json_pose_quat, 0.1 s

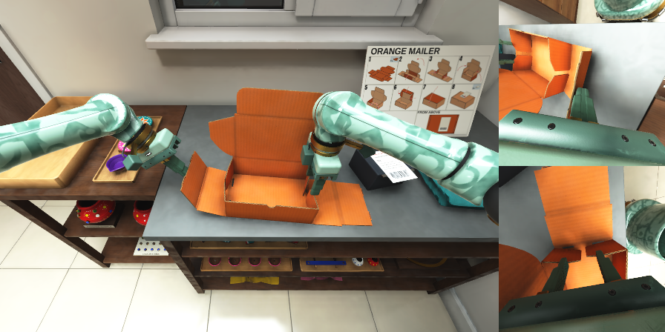R 532 -149 844, 0 0 -100, -100 -2 0, 52. L 544 184 851, -2 -57 -82, 3 82 -57, 0. Base. Head 2 48. Camera 177 3 1291, 67 2 -74, 3 -100 0
{"right": {"position": [0.532, -0.149, 0.844], "rotation": [0.000, -0.716, 0.698, 0.000], "gripper": 0.052}, "left": {"position": [0.544, 0.184, 0.851], "rotation": [0.006, -0.019, -0.954, 0.300], "gripper": 0.000}, "base": [0.000, 0.000, 0.000], "head": [0.035, 0.839]}

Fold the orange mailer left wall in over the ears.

{"right": {"position": [0.532, -0.149, 0.833], "rotation": [-0.006, -0.716, 0.698, 0.006], "gripper": 0.051}, "left": {"position": [0.546, 0.159, 0.867], "rotation": [0.008, -0.022, -0.959, 0.283]}}
